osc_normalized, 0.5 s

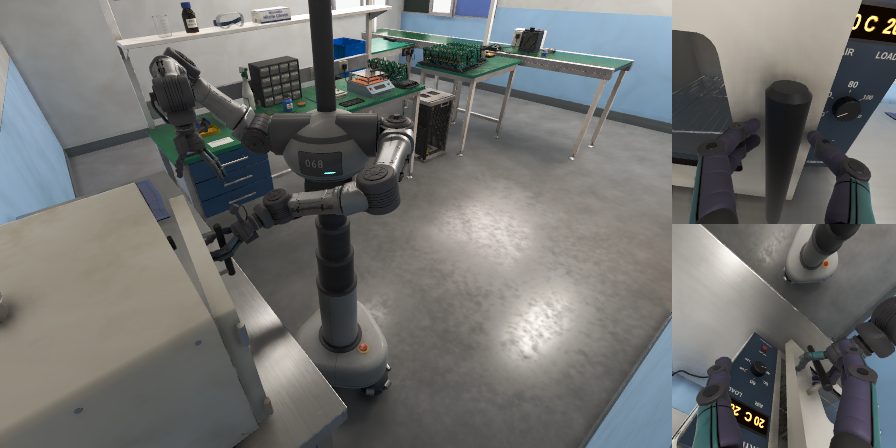R 272 -233 290, 0 0 -100, 0 100 0, 83, tips 0 -50 96, 8 49 97, -8 49 97. L 385 -191 177, 65 -72 -22, -74 -67 1, 38, tips 0 25 96, 8 -24 97, -8 -24 97. Camera 879 166 641, -78 -14 -61, -14 99 -5

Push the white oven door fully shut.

[0.000, 0.000, 0.000, 0.000, 0.000, 0.000, -1.00, 0.000, 0.000, 0.000, 0.000, 0.000, 0.000, 0.000, 0.000, 0.000, 0.117, -0.149, -0.003, 0.001, 0.003, 0.131, 0.08, 0.000, 0.000, 0.000, 0.000, 0.000, 0.000, 0.000, 0.000, 0.000]
